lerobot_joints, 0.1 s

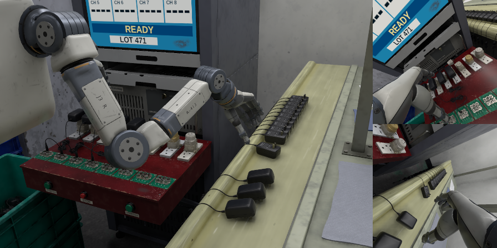R joints -7 27 35 109 29 -70 -43, 386 -479 853, 9 -48 -87, 98 18 1, 89, tips 15 -5 124, 21 99 125, 4 98 125, -13 99 121, -28 99 105. L joints 78 31 -93 129 40 -94 97, 384 32 915, 0 0 -100, -100 0 0, 96, tips 15 12 123, 21 -106 124, 4 -106 125, -13 -107 122, -28 -104 102. Torso joints 568. Camera -508 -741 1287, 82 41 -40, 43 -90 -5
{"right_j1.pos": -6.6, "right_j2.pos": 26.5, "right_j3.pos": 35.4, "right_j4.pos": 108.9, "right_j5.pos": 28.8, "right_j6.pos": -70.2, "right_j7.pos": -43.0, "right_grip.pos": 92, "right_thumb_x.pos": 15.2, "right_thumb_y.pos": -5.3, "right_thumb_z.pos": 124.1, "right_index_x.pos": 21.1, "right_index_y.pos": 98.5, "right_index_z.pos": 125.5, "right_middle_x.pos": 3.9, "right_middle_y.pos": 98.0, "right_middle_z.pos": 125.2, "right_ring_x.pos": -12.7, "right_ring_y.pos": 99.1, "right_ring_z.pos": 121.3, "right_little_x.pos": -27.9, "right_little_y.pos": 98.9, "right_little_z.pos": 105.1, "left_j1.pos": 78.3, "left_j2.pos": 31.0, "left_j3.pos": -92.9, "left_j4.pos": 128.6, "left_j5.pos": 39.9, "left_j6.pos": -94.3, "left_j7.pos": 96.8, "left_grip.pos": 100, "left_thumb_x.pos": 15.1, "left_thumb_y.pos": 12.0, "left_thumb_z.pos": 123.1, "left_index_x.pos": 21.1, "left_index_y.pos": -105.7, "left_index_z.pos": 124.2, "left_middle_x.pos": 4.0, "left_middle_y.pos": -106.2, "left_middle_z.pos": 125.3, "left_ring_x.pos": -12.5, "left_ring_y.pos": -106.9, "left_ring_z.pos": 121.6, "left_little_x.pos": -28.1, "left_little_y.pos": -104.4, "left_little_z.pos": 102.2, "t1.pos": 567.6}

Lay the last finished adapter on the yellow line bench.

{"done": true}
